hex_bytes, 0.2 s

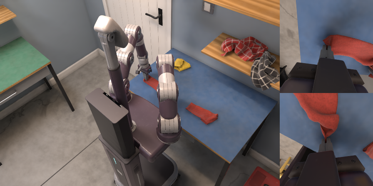R 54 1285 999, 0 100 0, 100 0 8, 4. L -69 1281 1235, 4 100 -3, 73 -5 -68, 4. Base. Camera 2066, -7 76 65, 100 9 0

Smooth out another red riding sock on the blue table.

83781D8007FA7DA801FFF800800800800800800FB2800800800
